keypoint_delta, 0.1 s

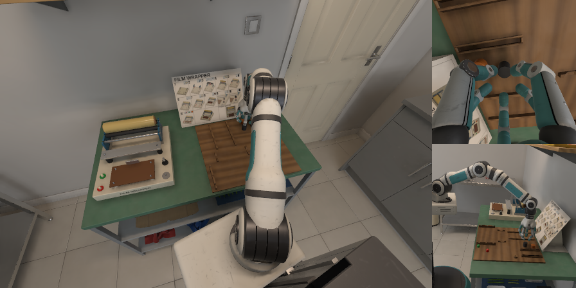R 175 734 788, 0 100 0, -74 0 -67, 44, tips 0 -30 147, 28 -9 147, 17 24 146, -18 24 147, -29 -10 147. Base. Camera 819, 0 77 64, 100 0 0

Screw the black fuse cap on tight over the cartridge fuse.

R500504500504499503497499497t500500500i500500500m500500500r501500500l501500500 B500500500
